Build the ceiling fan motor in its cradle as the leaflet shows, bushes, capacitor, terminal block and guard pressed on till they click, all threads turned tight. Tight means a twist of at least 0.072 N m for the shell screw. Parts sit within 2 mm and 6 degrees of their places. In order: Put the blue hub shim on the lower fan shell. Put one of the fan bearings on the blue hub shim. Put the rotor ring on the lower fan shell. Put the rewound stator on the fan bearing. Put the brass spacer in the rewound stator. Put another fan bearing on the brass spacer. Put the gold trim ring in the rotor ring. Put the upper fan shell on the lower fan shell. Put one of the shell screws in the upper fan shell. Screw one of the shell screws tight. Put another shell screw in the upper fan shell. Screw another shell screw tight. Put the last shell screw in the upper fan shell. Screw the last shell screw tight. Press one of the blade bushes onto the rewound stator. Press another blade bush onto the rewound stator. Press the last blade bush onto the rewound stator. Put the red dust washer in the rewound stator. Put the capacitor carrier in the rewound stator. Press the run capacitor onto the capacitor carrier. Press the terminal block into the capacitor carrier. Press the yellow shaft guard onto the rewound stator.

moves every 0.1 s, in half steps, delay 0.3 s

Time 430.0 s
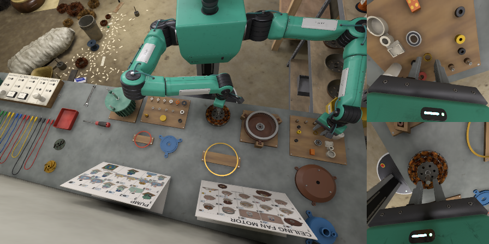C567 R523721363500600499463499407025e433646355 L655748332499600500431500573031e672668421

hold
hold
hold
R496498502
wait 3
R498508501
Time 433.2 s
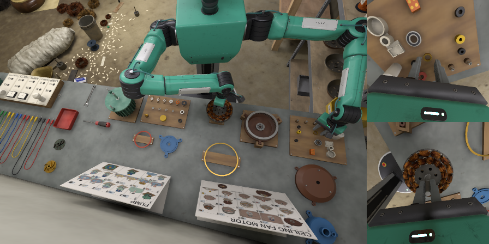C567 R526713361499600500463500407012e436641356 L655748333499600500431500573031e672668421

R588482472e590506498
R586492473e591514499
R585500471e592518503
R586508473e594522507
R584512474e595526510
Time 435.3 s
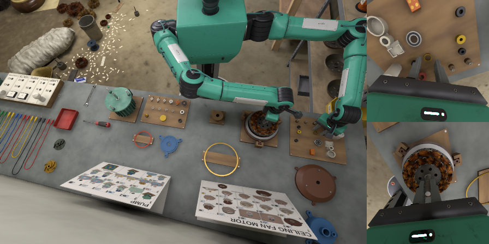C567 R582723342500600500463500407012e490656359 L655749332499600500431500573031e672668421

R497484503
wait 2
R498492505 L497510503
R498498505499500503500 L496522502502502499500
R500500504 L498524501
R499496503 L499516503
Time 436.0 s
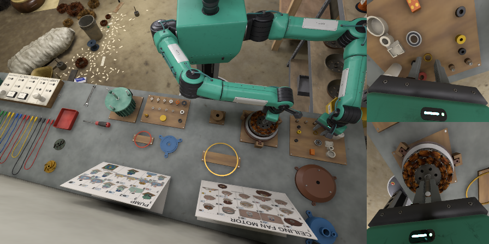C567 R582723343500600500463500407012e489656359 L655750332499600500431500573031e672668421

R497494503 L498508505
R495492504 L497500503497500499469
R497494503
R497496503 L499496503500500500500
R497498503
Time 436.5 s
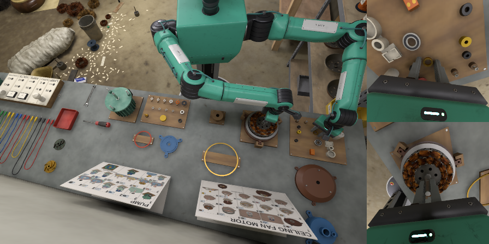C567 R582726343499600499463499407012e491657360 L655754332500600501432499573031e671669419

R497496503
R497494503 L497496503
R499492503
R499494503
R499494503
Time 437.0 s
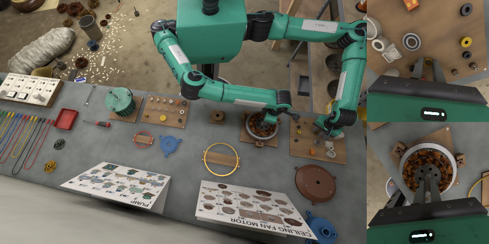C567 R582729343499600499463499407012e491659359 L655754332500600500432500573022e671669419

R499492503e508502503
R499492503e510502502
R499492503e505502502
R499492503e505500502
R499490503e505500502
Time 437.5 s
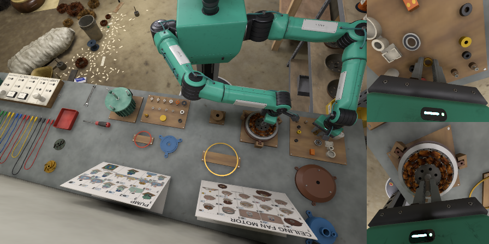C567 R582731343498600500463499407012e491660360 L655754332500600500432500573022e671669419

Re507502501
hold
hold
R497498503499500498514
hold
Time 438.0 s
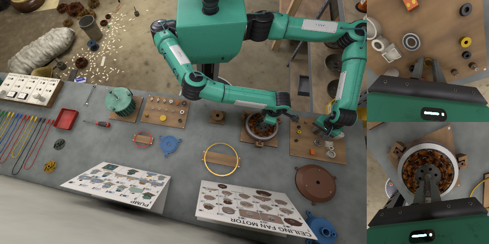C567 R582732343498600500463499407012e492661360 L655754332500600500432500573022e671669419

hold
hold
R499494503
R499478503
R497458503 L499490503
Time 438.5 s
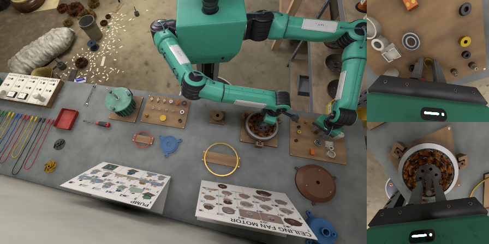C567 R582732343499600499463499407026e492661360 L655754332500600500432500573022e671669419

R496440502 L499478503
R493424499500502500500 L483460505500506500500
R487406495500508500500 L456442508500516500500
R472404484500514500500 L435436510500526500500
R449416467500516500500 L423438512500532500500
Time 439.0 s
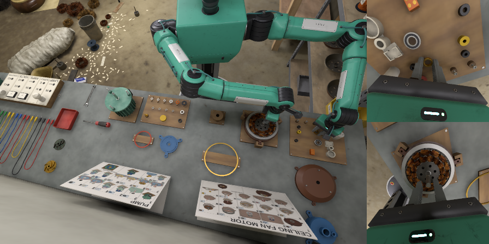C567 R582719343499600499462499407026e490654360 L654750333500600500433500574022e671669420

R431444453500516500492e446470490 L418446512500534500500
R418474443502518499500e437482485 L416450511500534500500
R413502441500518500500 L417454513500534500500
R411518442500518500500 L415454514500534500500
R414532444500518500500 L415456514501534502500e486480467
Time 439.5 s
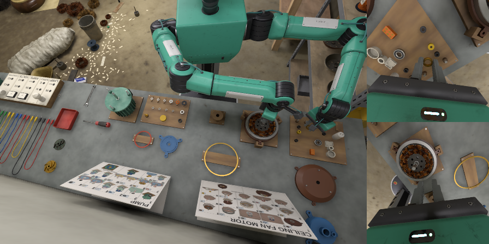C567 R567702332499600500449499414018e477644358 L633735335500600500457500590022e671666419

R415538442500518500500 L414458516501534502500e482474462
R419544445500516500500 L413458514500536500500
R420548447500516500500 L411460515500536500500
R420552448500518500500 L411462515501534502500
R422554448498518501500 L411466515501534502500
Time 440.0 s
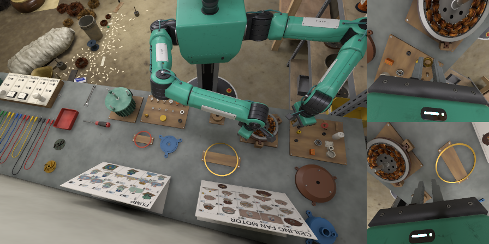C567 R545710316500600500435500424018e459648353 L610724338500600499489501599022e668660411

R425558449498518501500 L410474513500530500500e466472445
R426558451500518500500 L410488513500520500500e460472441
R426562451500518500500 L429498512500512500500
R426564451498518501500 L464510508
R433560454498514501500 L493510503
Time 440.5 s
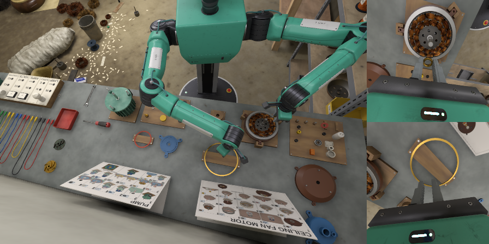C567 R524726301500600500423500436018e447657351 L586717341500600499517501598022e659653397

R441558462500510500500 L502504504
R451548470
R463536478
R478524488 L498498501
hold
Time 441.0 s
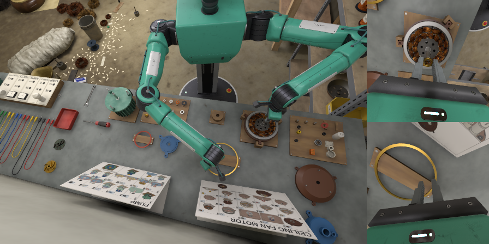C567 R508742289500600500416500445018e441666351 L582719342500600500520500598022e658653394

hold
hold
hold
L497506503
L498518505
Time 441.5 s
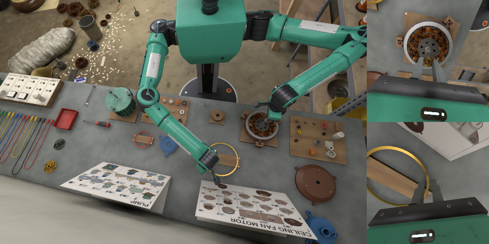C567 R505746287499600500417500445018e440669351 L582719342500600500520500598022e658653394

L500530504
L499538503
L499542503
L499542503
L496526502
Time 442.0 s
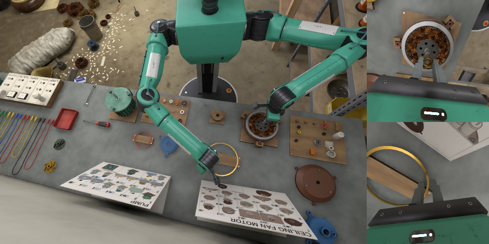C567 R505746287499600500417500445018e440669351 L582724342500600500519500598022e658655394

L498512501
L499504503
L499502503
L499502503
L499506503
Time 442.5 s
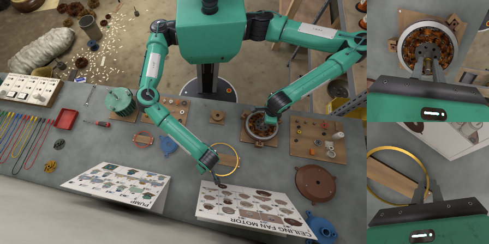C567 R505746287499600500417500445018e440669351 L582732342500600500519500598022e658659392

L497518503
L497530503e494506490
L497532503
L497526503501500502500
L497516503
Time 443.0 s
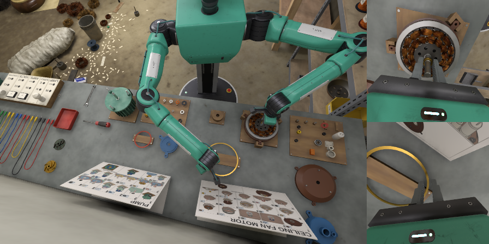C567 R505746287499600500417500445018e440669351 L582735342500600499519501598022e658660392

hold
hold
hold
L497498503500500500510
L497498503500500500509
hold
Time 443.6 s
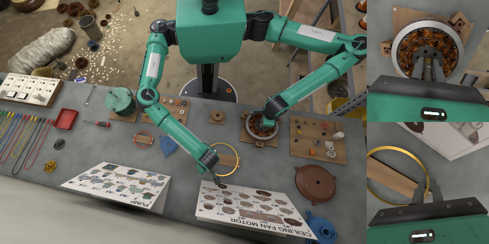C567 R505746287499600500417500445018e440669351 L582740342499600500519500598022e657661391

hold
L498482501
L498454501
L499426503
L499404503e500462511
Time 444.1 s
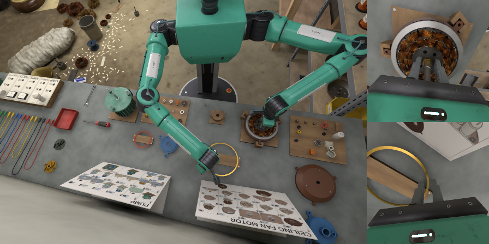C567 R505746287499600500417500445018e440669351 L582739342499600500519500598031e657661391

L502394499502496499500
L507392497501488497500
L525402492499482498500
L548416485500478500500
L571444477500476500512
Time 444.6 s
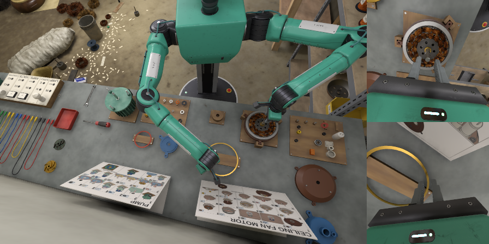C567 R505746287500600500417500445018e440670351 L582717342499600500517500599031e658654394

L585480471500474500500e521506535
L591512469500474500500e519514531
L589532470499476498500
L587546470501476497500
L584552472499474498500
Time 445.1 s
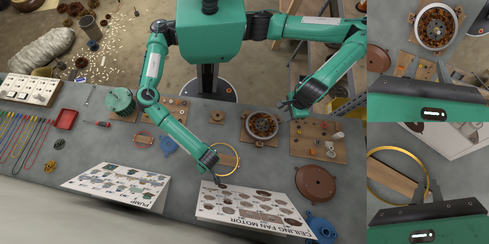C567 R505746287500600500417500445018e440669351 L602704335499600500493500600043e664652405

L582556473499474498500
L579560476500476500500
L576564475498476501500e504516505
L574566476497476499500
L573568477499476498500
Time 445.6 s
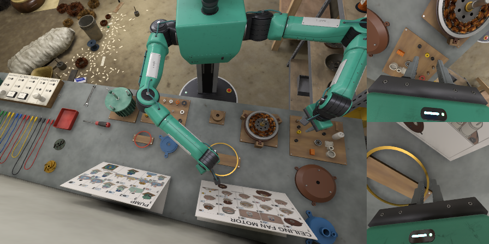C567 R505746287499600500417500445018e440669351 L624717328499600501472499596043e667659410

L571570477499474498500
L565568480499478498500
L557562481499484498500
L543550484497492499500
L528538490
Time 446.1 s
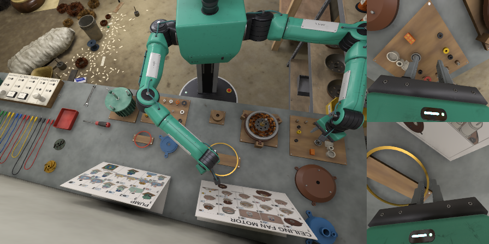C567 R505746287499600500417500445018e440669351 L644736321499600501450499587043e668664410

L516522498
L504508500500500500500
hold
hold
hold
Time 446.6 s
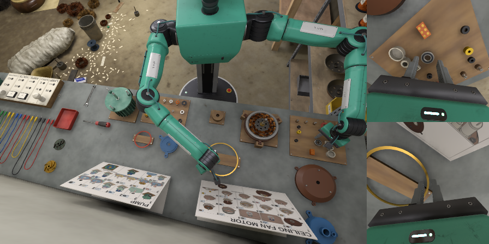C567 R505746287499600500417500445018e440669351 L654748318499600500445499584043e667668407

L498508501
L497520499e493498488
L496520502
L496512502497500499500
L499508503
hold
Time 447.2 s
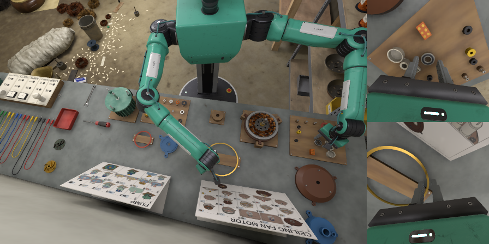C567 R505746287499600500417500445018e440669351 L654751318499600500445499584043e666667406

hold
L496496502500500500460
L496496502500500500460
L499496503500500500466
L499498503
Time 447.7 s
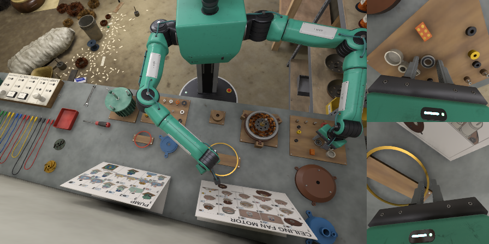C567 R505746287499600500417500445018e440669351 L654753318500600499445500584042e666668406

hold
hold
L498486501
L493470503
L470450512
L446436522
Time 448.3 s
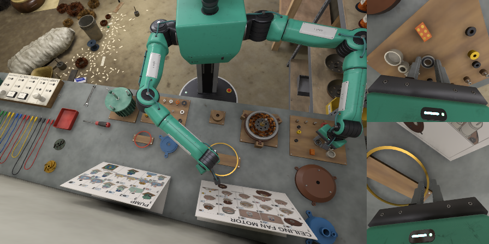C567 R505746287499600500417500445018e440669351 L654752318499600499445500584034e666668406

L430436525
L423444528
L417450530
L415450531e494480492
L415452531
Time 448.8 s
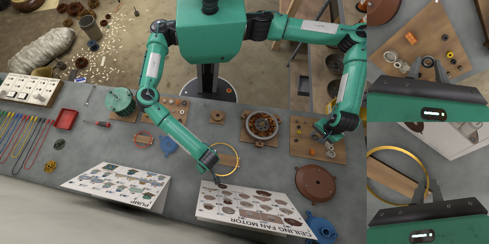C567 R505746287500600500417500445018e440669351 L639738323500600499445501584034e668664410

L415454529
L413458531
L413458531501498502500
L413460531
L412462532e480474467
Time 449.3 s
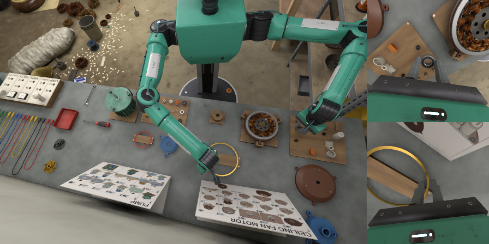C567 R505746287499600500417500445018e440670351 L616725330500600499445501584034e667660408

L412464532
L412468532
L412482532
L419494529
L449506519e476488469
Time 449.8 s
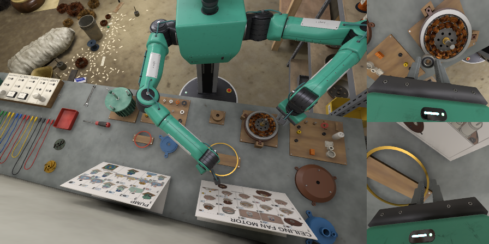C567 R505746287500600500417500445018e440669351 L593716338499600499444500583034e662654400

L482512508
hold
L501500502500500500500
hold
hold
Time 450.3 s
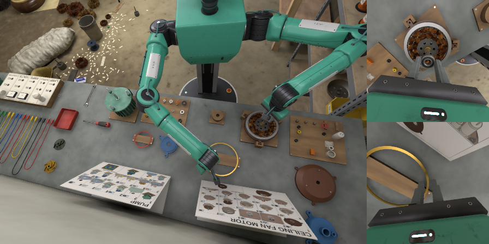C567 R505746287499600500417500445018e440669351 L581717342499600500445500583034e657652394

R498522501497502499500 L499508503
R500542500 L500518504
R498536501 L500530504
R498518501 L499538503
R499508503 L499542503
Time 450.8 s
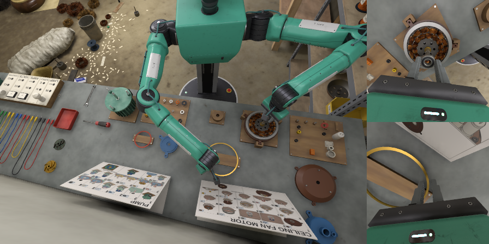C567 R505751286500600499416499446018e440672351 L582719342499600500445500583034e658653394

R499502503500500500482 L499540503
R499498503 L499526503
L498512501
L496504502
L497502503
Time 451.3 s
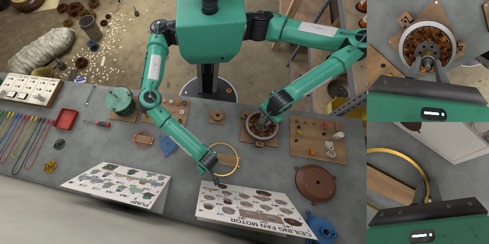C567 R505754286500600499416499446006e441674351 L582730342499600500445500583034e658657393

L499502503
L499506503
L499516503
L499524503
L499522503e494504492
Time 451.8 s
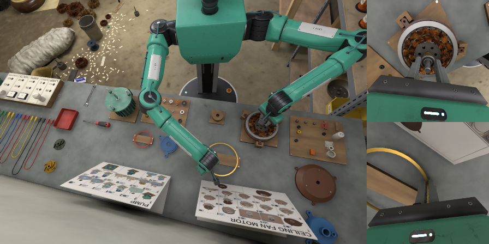C567 R505754286500600499416499446005e441674351 L582732342499600499445500583034e658658392

L497518503
L497510503
hold
hold
L499500503500500500510
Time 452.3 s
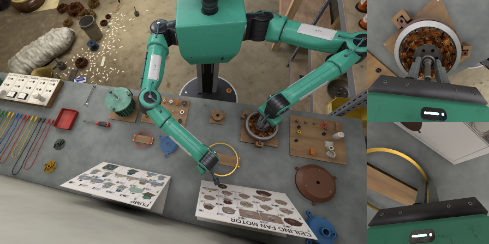C567 R505754286500600499416499446005e441674351 L582737342499600499445500583034e657659391

hold
hold
hold
L497484503
L499462503
L498438501
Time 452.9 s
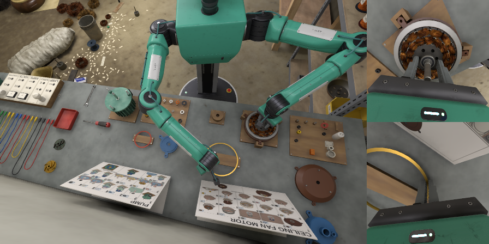C567 R505754286500600499416499446005e441674351 L582737342499600499445500583044e657659391

L498418501
L501404497500508500500e497464508
L505394491499524498500e497460508
R499488503 L514396477499538498500e495468504
R499470503 L526408459502548499500e493476499
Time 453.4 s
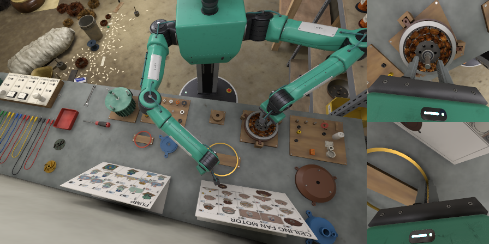C567 R505754286500600499416499446005e441674351 L582723342499600499445500584044e658653394

R509444505499496498500 L542430439502552499540
R526418515499490498500 L553456424500554500540
R545410525500484500500 L559482417500554500540
R564418534503480501500 L562502414499554498537
R576430542502478499500 L563518411499554498500e481512469
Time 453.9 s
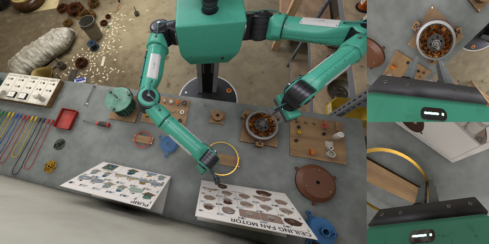C567 R507745287500600499417500444005e440667351 L590699331499600500483500599062e657648395

R581440544500478500500 L562530414499552498500e477512466
R586448547500476500500 L558536415497554499500e477518464
R588456550500476500500 L558542420497554499500e472522459
R592462551499478498500 L558548420499554498500e466524454
R592470551502478499500 L556550421497552497500
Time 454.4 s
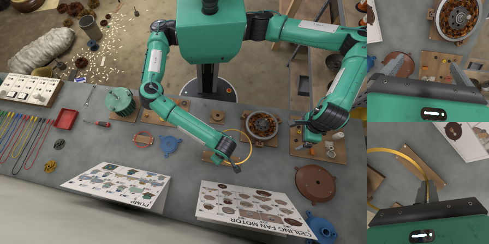C567 R526726297500600499430499429005e451658351 L607702307498600501533500594110e652651387

R595480552502478499500 L554554421497552497500
R598488553500478500500 L553558424499554498500
R595502552500478500500 L552562427499546498500
R590522550499478498500 L550566427497530499500
R577548544499480498500 L538572445497514497500
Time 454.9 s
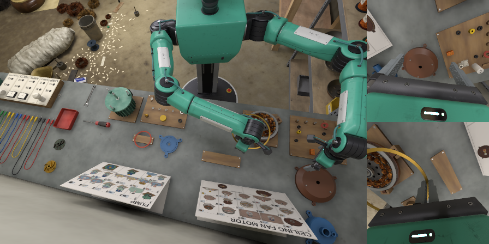C567 R552718311500600500447500415005e471655353 L623716285499600501575501566110e642659374

R555574534499486498500 L516576476
R530576520499492498500 L501568497
R511552511 L497550503499500498500
R500528504 L497528503
R496518502 L497510503
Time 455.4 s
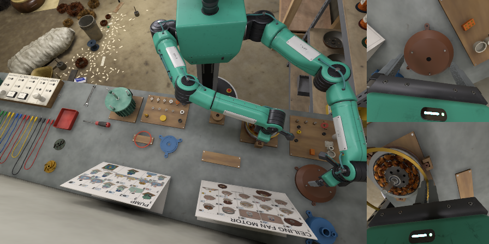C567 R572731321500600500462500407005e487665357 L633735272499600500586501551110e631670365

R496510502
R499502503
hold
hold
hold
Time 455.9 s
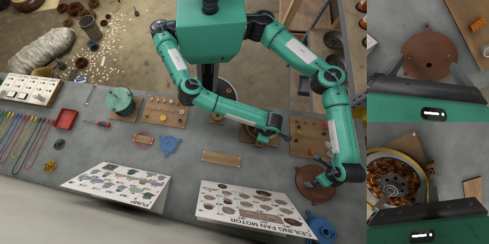C567 R573738322500600499463500407005e487668357 L633741272499600500586500551110e630673364

R497502503
R497508503
R497508503498500501500
R497504503496500502500
R499502503496500502500e509496505
R499500503496500502500
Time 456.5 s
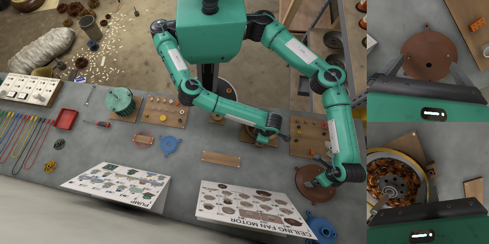C567 R573740322500600499463499407005e487669357 L633741272500600500586500551110e630673364

R499500503496500502500
hold
R496500502498500501500
hold
hold
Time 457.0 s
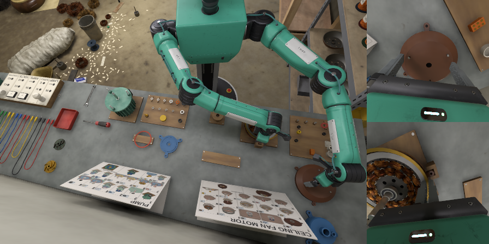C567 R573741322499600496463496407005e488667358 L633741272499600500586500551110e630673364

L498496505498502501500
L499496507
L499496507
L498500505
L497512503
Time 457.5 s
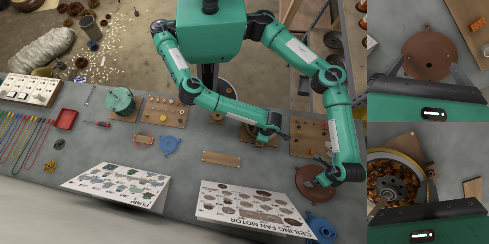C567 R573741322498600495463495407005e488667358 L633741272499600500587501550110e631672365

L497524503
L497524503
L499518503
R499498503 L499510503
L497506503500498500500
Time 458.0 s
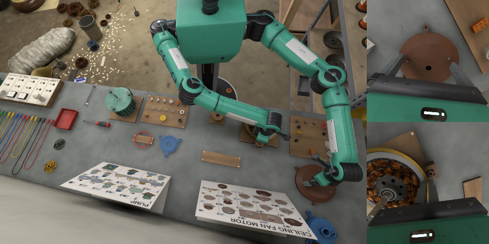C567 R573741322498600495463495407005e488667358 L633746272499600500587501550110e631675365

L497502503500488500500
L496498506500478500500
L496496506500474500500
L498496505500476500500
L497498503500482500500
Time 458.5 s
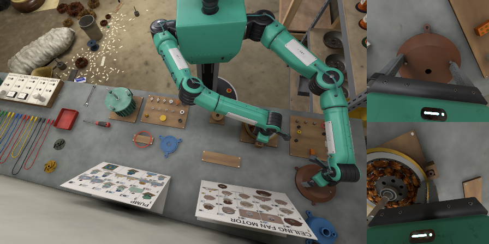C567 R573741322498600495463495407005e488667358 L633748273499600500582501557110e631676365

L495498504500486500500
hold
L497498503
hold
L499498503500500500460
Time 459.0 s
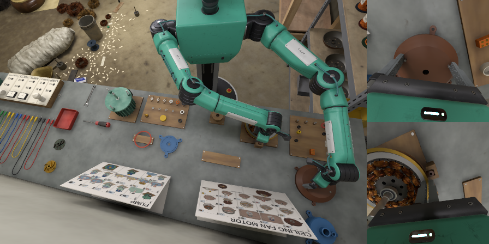C567 R573741322498600495463495407005e488667358 L632748273499600500572501569110e631676365

L499498503500500500460
L497498503497500499490
L497498503497500499490
L499498503500500500490
L499498503
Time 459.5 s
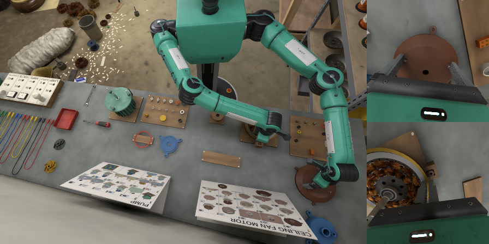C567 R573741322498600495463495407005e488667358 L633748273499600500572501569110e631676365

hold
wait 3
R498498501500500500510
R498498501500500500509
hold
R497498503
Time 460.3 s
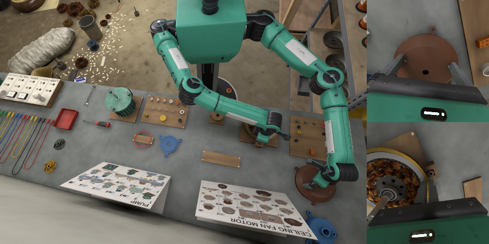C567 R573741322498600495463495407013e488667358 L632748273499600500572501569109e631676365

R497488503 L499486503
R499470503 L499466503
R489444500 L497438503
R468418496 L495414504
R442416489501500497500 L492398508
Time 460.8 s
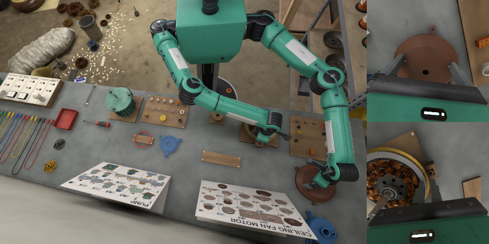C567 R573738322498600495463495407014e488666358 L633746273499600500572501569109e632675365

R421434483 L487392516e510450509
R407456478504500498540 L476398531500498500500e522448521
R399470477504500498540 L462406550500496500500e533448534
R395480476504500498540 L451422566
R393488477504500498536 L443436576498498501500
